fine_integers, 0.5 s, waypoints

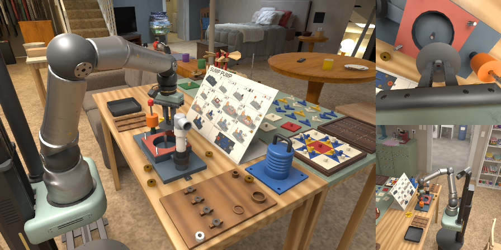R 438 5 117, 0 0 -100, -54 84 0, 20. Base. Camera 105 -767 542, 42 78 -47, 88 -48 -1
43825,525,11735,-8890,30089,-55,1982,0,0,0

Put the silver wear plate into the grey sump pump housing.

39913,-3027,10482,-8175,30304,2,7,3,4,0
